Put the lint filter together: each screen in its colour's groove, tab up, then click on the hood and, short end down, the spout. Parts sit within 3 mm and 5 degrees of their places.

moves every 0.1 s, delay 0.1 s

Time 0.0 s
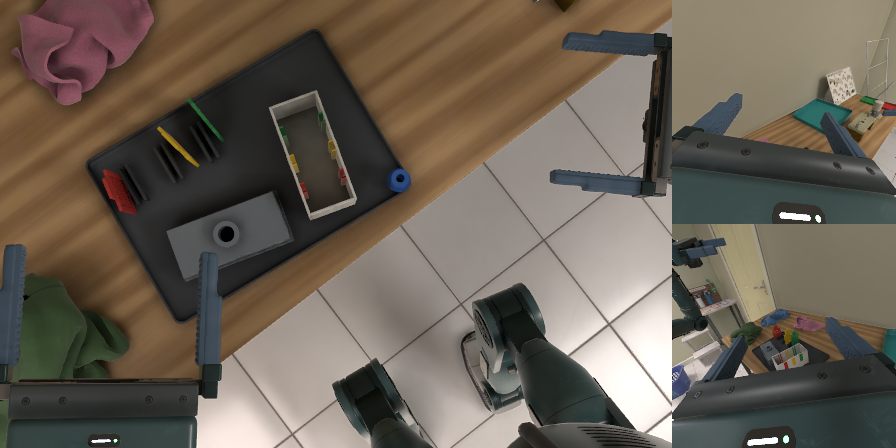C586 R553659284401507511510498599110e673685256 L468618253503506600596526496110e439682175

hold
B499502498
B497507494
B495513488
B493519482
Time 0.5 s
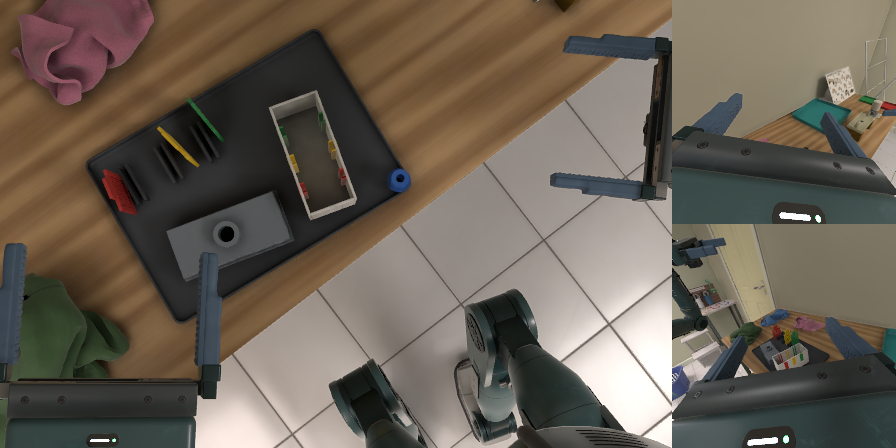C586 R553659283401507512512498599110e673685254 L468618253504507600596526495110e438682175

B491524476
B489529472
B488532470
B488534468
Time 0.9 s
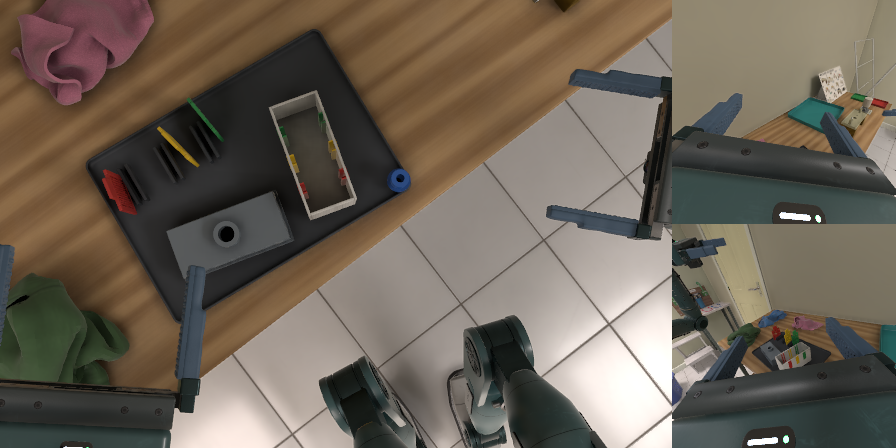C586 R553659275402507519519498598110e671685238 L465618251511507599596526487110e431682176

B488534467
B488533468
B488532470
B489528473
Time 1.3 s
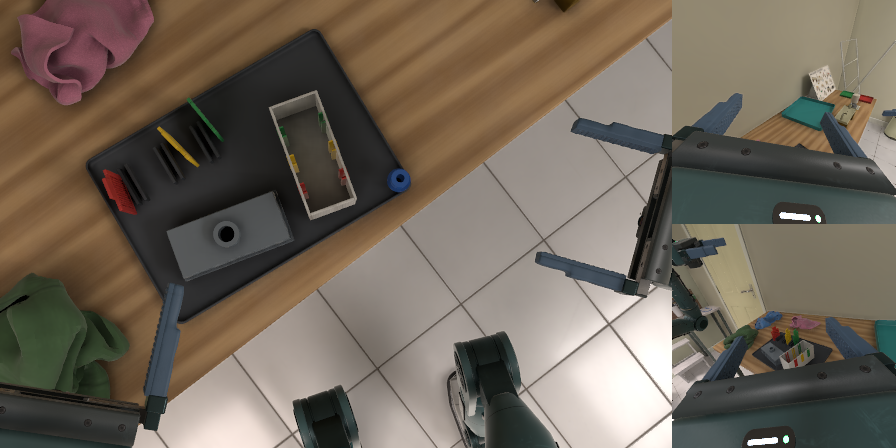C586 R552659265405507529529498596110e665685217 L462618250521506597594526478110e420682179

B491523477
B493518482
B495513487
B497507494
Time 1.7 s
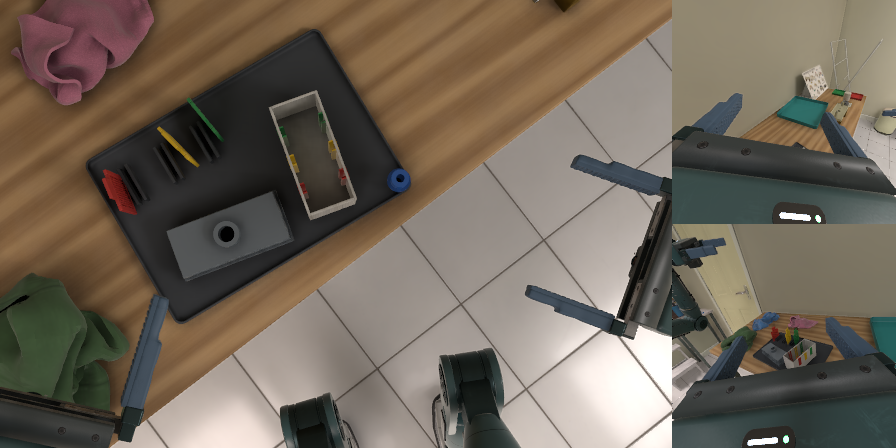C586 R551659258407507535535498594110e660684201 L460618249528506596592526472110e413682181

hold
hold
hold
hold
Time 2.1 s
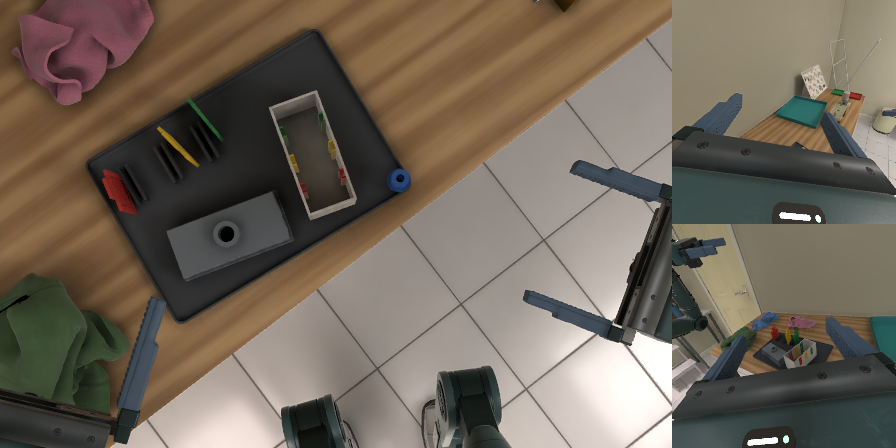C586 R551659257407507536536498593110e659684199 L460618249528507596592526471110e412682181

L500501500500500500460
L500504502499499500460
L501508504499497499460
L501515507497495498460
